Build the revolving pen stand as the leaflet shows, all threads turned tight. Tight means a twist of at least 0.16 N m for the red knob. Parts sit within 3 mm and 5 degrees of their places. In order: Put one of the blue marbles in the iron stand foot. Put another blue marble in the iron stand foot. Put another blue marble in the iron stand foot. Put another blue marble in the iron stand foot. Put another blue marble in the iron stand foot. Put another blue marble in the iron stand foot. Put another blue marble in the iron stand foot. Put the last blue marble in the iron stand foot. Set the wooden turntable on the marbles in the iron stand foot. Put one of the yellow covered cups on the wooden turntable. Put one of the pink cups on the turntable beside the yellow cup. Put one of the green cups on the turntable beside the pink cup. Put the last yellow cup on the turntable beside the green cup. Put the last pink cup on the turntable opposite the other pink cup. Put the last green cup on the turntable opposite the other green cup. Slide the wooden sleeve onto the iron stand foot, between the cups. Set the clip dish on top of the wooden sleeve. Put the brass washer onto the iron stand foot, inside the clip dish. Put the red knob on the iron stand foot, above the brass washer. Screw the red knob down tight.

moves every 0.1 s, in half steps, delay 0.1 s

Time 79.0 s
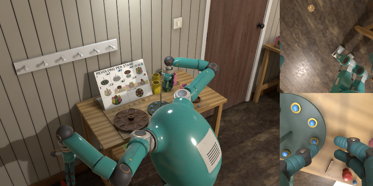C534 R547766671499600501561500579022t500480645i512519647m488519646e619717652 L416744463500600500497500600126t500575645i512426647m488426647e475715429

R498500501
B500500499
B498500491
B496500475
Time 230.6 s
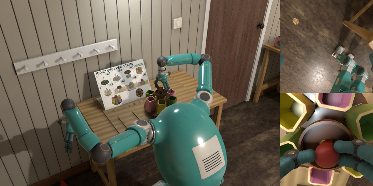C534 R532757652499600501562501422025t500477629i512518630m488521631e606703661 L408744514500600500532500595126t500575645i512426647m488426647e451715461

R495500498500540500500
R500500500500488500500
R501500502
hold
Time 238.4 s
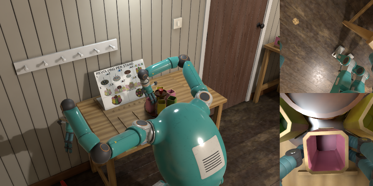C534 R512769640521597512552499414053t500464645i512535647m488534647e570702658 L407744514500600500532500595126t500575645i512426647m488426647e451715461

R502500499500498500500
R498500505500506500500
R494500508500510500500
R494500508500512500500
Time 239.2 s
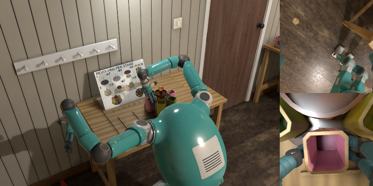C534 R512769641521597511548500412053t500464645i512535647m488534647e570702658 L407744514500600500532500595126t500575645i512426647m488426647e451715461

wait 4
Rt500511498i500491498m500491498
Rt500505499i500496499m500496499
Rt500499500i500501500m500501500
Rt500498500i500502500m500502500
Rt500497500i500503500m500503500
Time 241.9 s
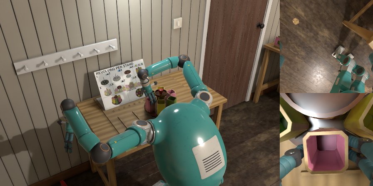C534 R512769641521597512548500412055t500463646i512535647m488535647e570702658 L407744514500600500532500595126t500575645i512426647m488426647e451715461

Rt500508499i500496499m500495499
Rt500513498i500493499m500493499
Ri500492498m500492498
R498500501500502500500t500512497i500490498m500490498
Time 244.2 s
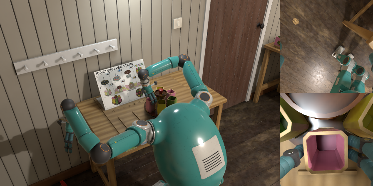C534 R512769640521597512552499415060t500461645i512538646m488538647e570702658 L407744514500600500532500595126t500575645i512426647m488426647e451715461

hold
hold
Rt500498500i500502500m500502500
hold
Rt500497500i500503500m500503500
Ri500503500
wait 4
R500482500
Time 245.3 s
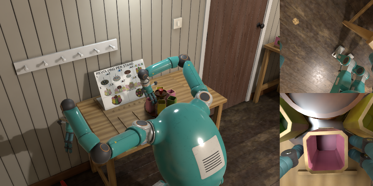C534 R512769640521597512552500415067t500457645i512542646m488541647e570702657 L407744514500600500532500595126t500575645i512426647m488426647e451715461

R501464497
R506450492
R512446481
R526450453
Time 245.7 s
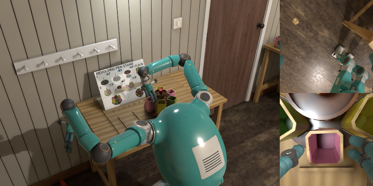C534 R513762639521597512552499415067t500457645i512542646m488542647e571699656 L407744514500600500532500595126t500575645i512426647m488426647e451715461

R543462422
R555474403e516460478
R560484397502500499500e510458473
R552490412e503468478
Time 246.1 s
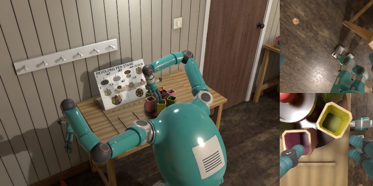C534 R521754624520597512552500415067t500457645i512542646m488542647e574691653 L407744514500600500532500595126t500575645i512426647m488426647e451715461

R537494435e496486489
R520498466e495498498
R507500489
hold
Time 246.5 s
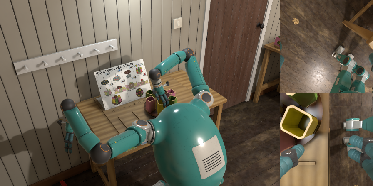C534 R530752609520597513552501415067t500457645i512542646m488542647e574687649 L407744514500600500532500595126t500575645i512426647m488426647e451715461

hold
hold
hold
hold
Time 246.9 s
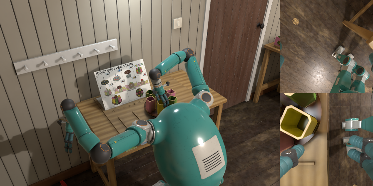C534 R530752609520597513552500415067t500457645i512542646m488542647e574687650 L407744514500600500532500595126t500575645i512426647m488426647e451715461

hold
hold
hold
hold
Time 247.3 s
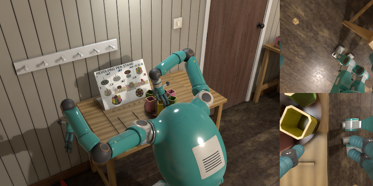C534 R530752609520597513552500415067t500457645i512542646m488542647e574687650 L407744514500600500532500595126t500575645i512426647m488426647e451715461

hold
hold
hold
hold
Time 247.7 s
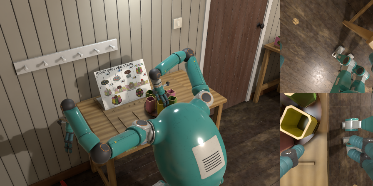C534 R530752609520597513552500415067t500457645i512542646m488542647e574687650 L407744514500600500532500595126t500575645i512426647m488426647e451715461

done
